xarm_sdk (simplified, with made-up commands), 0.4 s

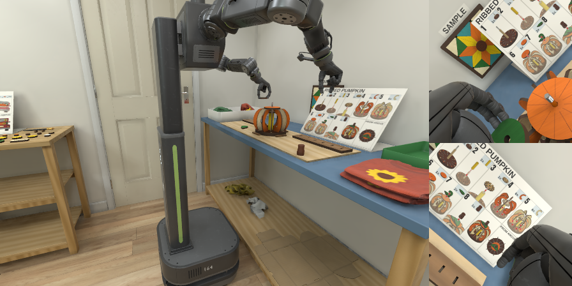R 483 -354 1062, 0 0 -100, 100 0 0, 22, tips 12 15 104, 12 63 105, 5 37 62, -8 33 55, -18 33 50. L 470 65 1018, 2 2 -100, -99 11 -2, 40, tips 13 -9 105, 20 -61 105, 6 -61 106, -8 -35 47, -18 -35 43. Base. Camera -242 -980 1088, 34 90 -28, 94 -35 -1
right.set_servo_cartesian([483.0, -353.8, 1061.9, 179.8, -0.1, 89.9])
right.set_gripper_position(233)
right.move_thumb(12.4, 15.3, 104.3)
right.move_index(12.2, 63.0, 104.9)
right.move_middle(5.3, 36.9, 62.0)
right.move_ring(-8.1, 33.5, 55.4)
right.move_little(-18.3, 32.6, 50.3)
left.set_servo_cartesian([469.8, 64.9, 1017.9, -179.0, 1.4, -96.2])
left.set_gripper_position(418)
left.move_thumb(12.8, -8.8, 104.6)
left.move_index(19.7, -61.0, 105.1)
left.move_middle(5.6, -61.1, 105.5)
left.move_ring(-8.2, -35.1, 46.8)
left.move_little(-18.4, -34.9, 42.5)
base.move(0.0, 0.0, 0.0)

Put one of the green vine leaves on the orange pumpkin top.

right.set_servo_cartesian([482.8, -354.5, 1061.5, 179.8, -0.1, 89.9])
right.set_gripper_position(232)
right.move_thumb(13.1, 15.7, 104.3)
right.move_index(12.1, 62.9, 104.9)
right.move_middle(5.3, 36.9, 62.1)
right.move_ring(-8.2, 33.4, 55.3)
right.move_little(-18.1, 32.7, 50.2)
left.set_servo_cartesian([487.2, 5.8, 1019.6, -178.6, 3.2, -72.0])
left.set_gripper_position(265)
left.move_thumb(13.6, -24.9, 102.7)
left.move_index(18.8, -52.5, 103.4)
left.move_middle(5.3, -52.5, 103.2)
left.move_ring(-8.3, -35.2, 46.6)
left.move_little(-18.2, -34.9, 42.5)
base.move(0.0, 0.2, 0.0)
